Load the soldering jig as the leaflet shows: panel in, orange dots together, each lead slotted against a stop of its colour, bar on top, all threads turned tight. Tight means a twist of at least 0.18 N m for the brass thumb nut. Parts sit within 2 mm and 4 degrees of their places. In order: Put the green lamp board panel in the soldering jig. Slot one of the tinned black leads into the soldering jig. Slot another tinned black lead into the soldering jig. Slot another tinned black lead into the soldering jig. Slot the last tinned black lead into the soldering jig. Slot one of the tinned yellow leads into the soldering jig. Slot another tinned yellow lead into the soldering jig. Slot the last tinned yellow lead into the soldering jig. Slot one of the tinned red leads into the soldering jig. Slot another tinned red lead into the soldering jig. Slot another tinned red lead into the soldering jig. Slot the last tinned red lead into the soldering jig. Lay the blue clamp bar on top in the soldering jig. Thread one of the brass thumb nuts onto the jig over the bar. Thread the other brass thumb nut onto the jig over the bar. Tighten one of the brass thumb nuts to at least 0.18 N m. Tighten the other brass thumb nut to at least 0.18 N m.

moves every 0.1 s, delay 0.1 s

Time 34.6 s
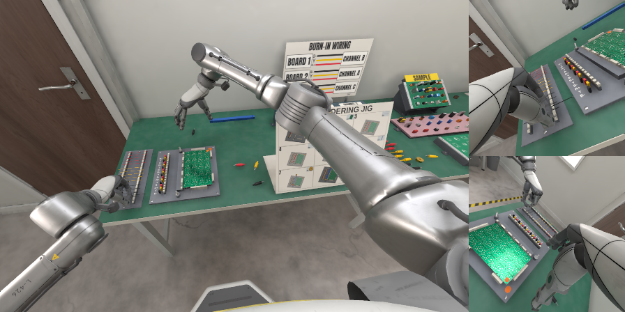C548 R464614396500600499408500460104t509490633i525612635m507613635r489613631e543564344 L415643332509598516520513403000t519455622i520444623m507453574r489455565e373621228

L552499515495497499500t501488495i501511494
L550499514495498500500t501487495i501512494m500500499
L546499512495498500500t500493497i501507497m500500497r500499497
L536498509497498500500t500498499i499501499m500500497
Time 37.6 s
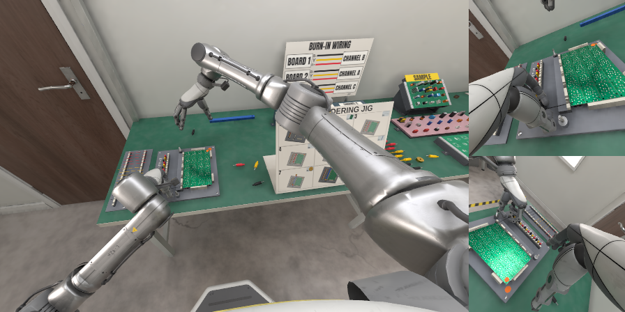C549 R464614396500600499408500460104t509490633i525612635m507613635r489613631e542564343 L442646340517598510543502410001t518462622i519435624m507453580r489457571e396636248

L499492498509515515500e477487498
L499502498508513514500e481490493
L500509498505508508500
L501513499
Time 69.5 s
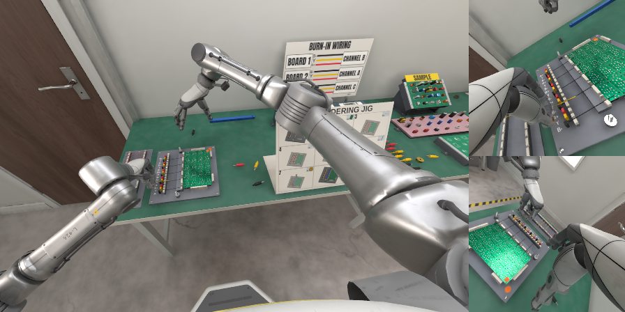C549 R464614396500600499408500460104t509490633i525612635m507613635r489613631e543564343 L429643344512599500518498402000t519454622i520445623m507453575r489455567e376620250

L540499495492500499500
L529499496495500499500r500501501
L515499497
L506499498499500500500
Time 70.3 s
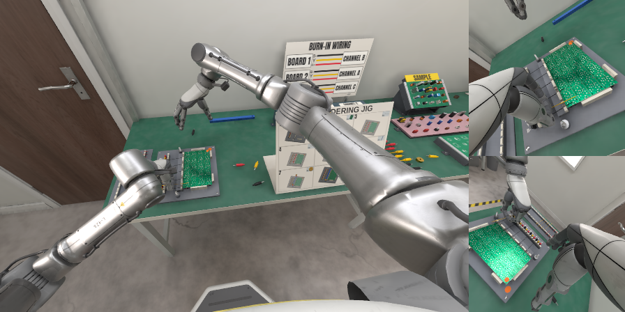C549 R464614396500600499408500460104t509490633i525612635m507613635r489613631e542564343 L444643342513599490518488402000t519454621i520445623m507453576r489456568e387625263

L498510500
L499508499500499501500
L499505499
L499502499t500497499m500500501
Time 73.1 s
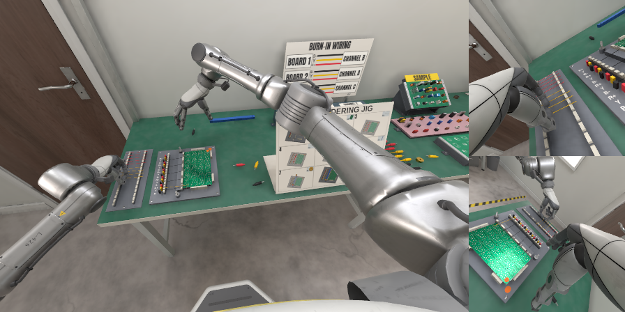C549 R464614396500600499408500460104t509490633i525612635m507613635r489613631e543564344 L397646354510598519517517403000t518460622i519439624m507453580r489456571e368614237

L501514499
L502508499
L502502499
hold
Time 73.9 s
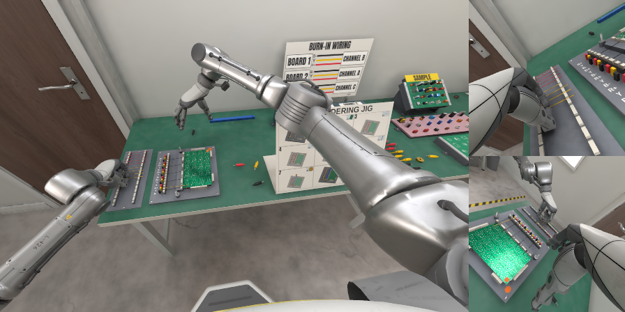C549 R464614396500600499408500460104t509490633i525612635m507613635r489613631e543564344 L396651354510598519517517403000t518457622i519442624m507453580r489456571e370616235

Lt500496499i501504498
Lt501486494i503513492m500500497r500500498
Lt503477488i505521485r500500497
Lt503476486i505522484m500500496r500500497
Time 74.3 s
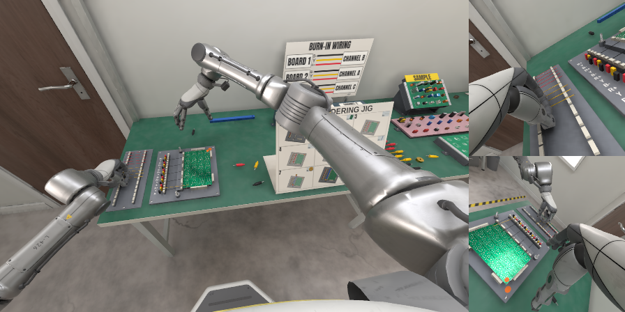C549 R464614396500600499408500460104t509490633i525612635m507613635r489613631e543564344 L396651354510598519517517403000t519455622i520444622m507453578r489456570e370616236

Lt502480489i504518488m500500497r500500497
L501499500t501484492i503514491m500500497r500500497
L502491499t501487495i502511494m500500497r500500497
L505482499t500490497i501508497m500500497r500499497
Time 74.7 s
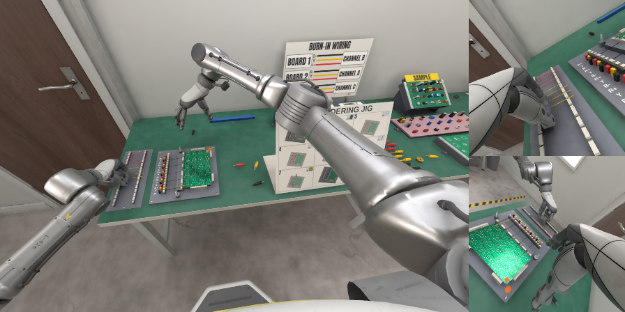C549 R464614396500600499408500460104t509490633i525612635m507613635r489613631e543564344 L396650354510598519517517403000t519454621i520446621m507453574r489456566e369616236

L520479499497500500500t501493498i501506498m500499499
L537483499493500499500t501491496i502508496r500499500e502498528
L550489499491500499500t501489495i502510495
L554495498490500499500t501488495i501511494m500500501
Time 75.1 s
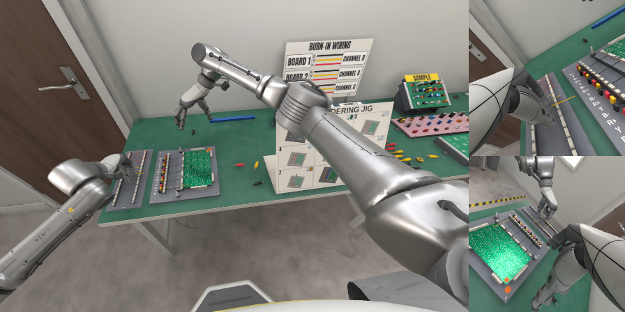C549 R464614396500600499408500460104t509490633i525612635m507613635r489613631e543564344 L406643354511599513517511402000t519455622i521445623m507452572r489455564e369615241

L556498498490500499500t501487495
L555499498490500499500t501487494i501512493
L554498498490500499500t501486493i501513492
L550498498490501499500t501488495i500511494m500500497r500499498
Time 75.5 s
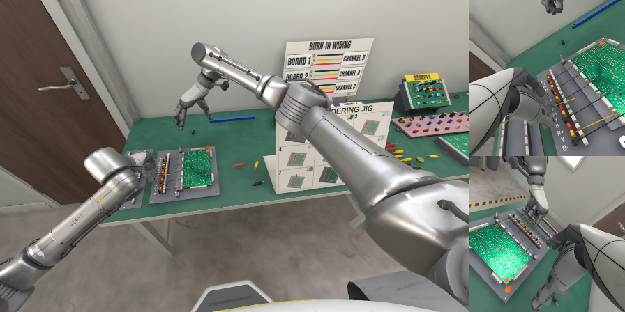C549 R464614396500600499408500460104t509490633i525612635m507613635r489613631e543564343 L428643352512599500518498402000t519455622i523445623m507452573r489455564e377619256

L540498498492501499500t501495498i498504497r500499497
L527499499495500500500t500499499i499500499m500500497
L514499499t500499499
L505499499499500500500t500499499m500500501r500501502
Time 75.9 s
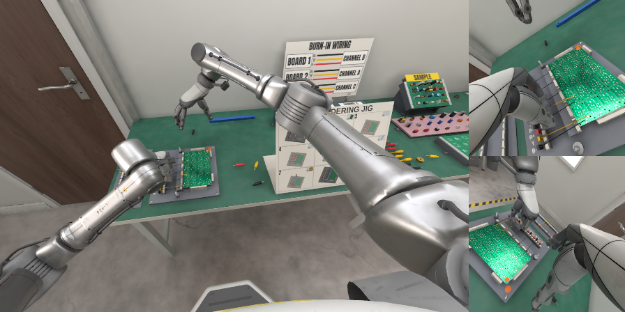C549 R464614396500600499408500460104t509490633i525612635m507613635r489613631e542564343 L443643351512599490518488402000t519456622i520443623m507452570r489454562e387622268

Lm500500502
L501499499m500500503r500501503
L501500499
L500504498501499498500
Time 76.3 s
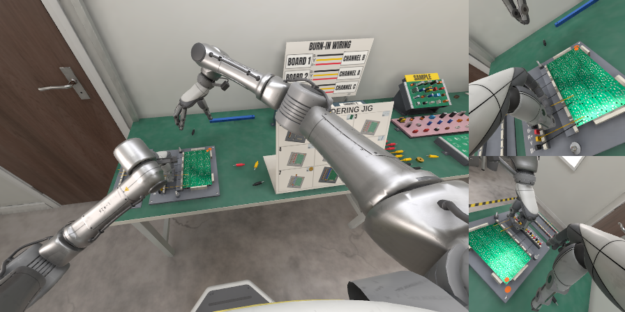C549 R464614396500600499408500460104t509490633i525612635m507613635r489613631e543564343 L443643351512599490518487402000t519456622i520443623m507452572r489455564e388622269

L499508497501498496500
L499509497501499496500
L500507499
L500504499
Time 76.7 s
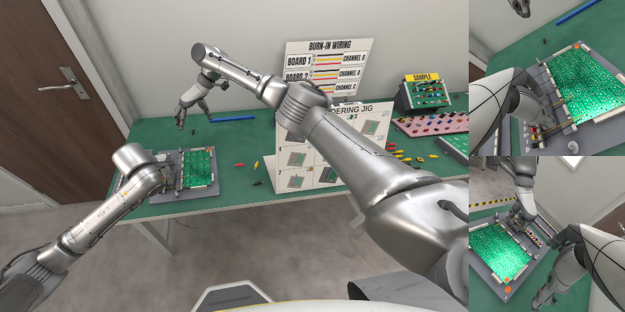C549 R464614396500600499408500460104t509490633i525612635m506613635r489613631e543564343 L443646351517598491518488402000t519456622i520443623m507452573r489455565e387624265

L500502499m500500501
Lt500500499i500499500m500500502r500501502
Lt499503500i499496501r500501504
Lt499505501i499494501m499500502r500501506
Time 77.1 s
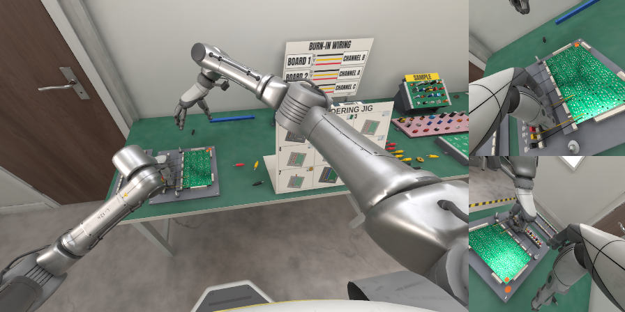C549 R464614396500600499408500460104t509490633i525612635m507613635r489613631e542564343 L442647351517598491518488402000t519457622i520442623m507452574r489456566e387624264

Lm499500502
Lm500500502
Lm500500502
Lm500500502
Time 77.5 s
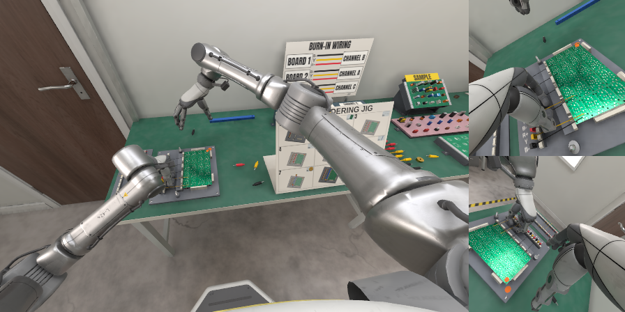C549 R464614396500600499408500460104t509490633i525612635m507613635r489613631e542564343 L442647351517598491518488402000t518461623i519437624m507452577r489457571e387624264

Lm500500502
Lm500500502
Lm500500502
L500498499t500499500
L499490500e496494506
L495483500
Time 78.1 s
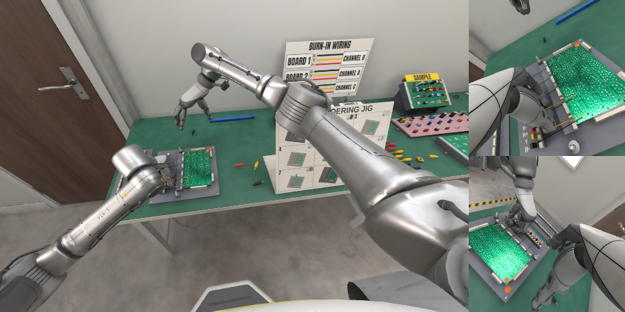C549 R464614396500600499408500460104t509490633i525612635m507613635r489613631e543564343 L442647351517598491518488402000t518461623i519436624m507453580r489457571e387624264

L480485502504500501500
L464493504507500502500
L453498505509500502500
L449499505509500502500
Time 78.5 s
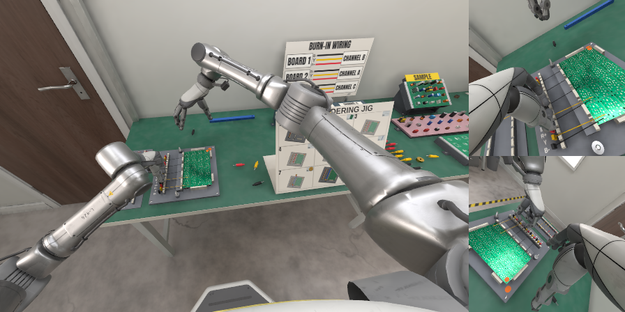C549 R464614396500600499408500460104t509490633i525612635m507613635r489613631e542564343 L432642352515599497518494402000t518460623i519436624m507453580r489457571e381621262

L448499505510500503500
L449499506510500503500
L451500506509500503500
L455500505509500502500
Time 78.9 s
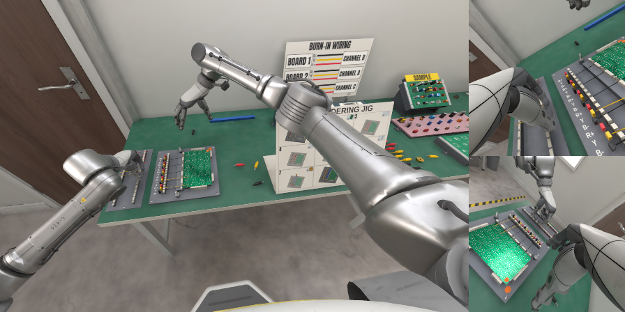C549 R464614396500600499408500460104t509490633i525612635m507613635r489613631e543564343 L410642356512599510518508402000t518460623i519436624m507453580r489457571e373617249

L465503503507500502500e490493482
L476507502506500502500
L488511501
L495514500
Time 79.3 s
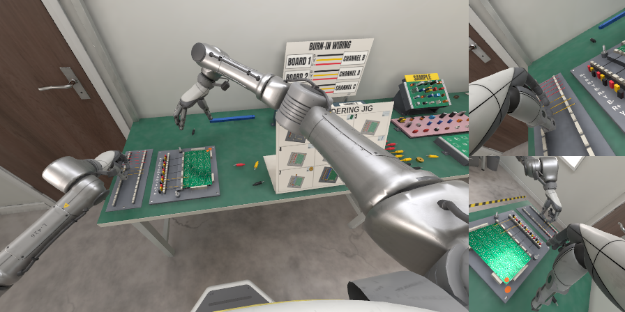C549 R464614396500600499408500460104t509490633i525612635m507613635r489613631e543564344 L397644358510598519517517403000t518460623i519436624m507453580r489457571e368614241

L499514500
L501513499
hold
L501502499
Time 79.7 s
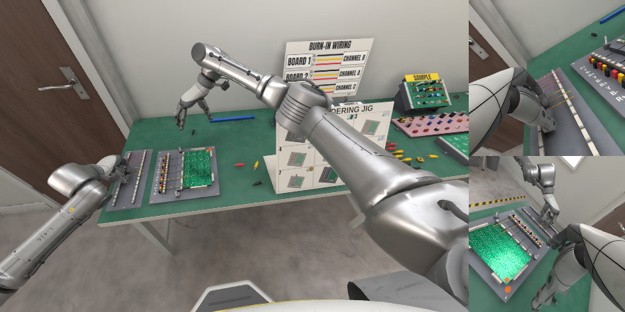C549 R464614396500600499408500460104t509490633i525612635m507613635r489613631e543564343 L396650358510598519517517403000t518460623i519437623m507453580r489457571e370616240

hold
Lt501496500i500501501
L501501499t501494500i500502501
Li500502501
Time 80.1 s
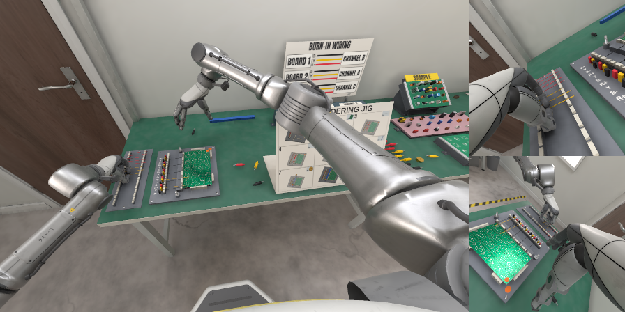C549 R464614396500600499408500460104t509490633i525612635m507613635r489613631e543564344 L396650358510598520517518403000t518458623i519439623m507453580r489457571e370616240

Lt500499500i500502501
Li500503500
Lt501496499i500501499
Lt501493498i500502498m500500499r500500498
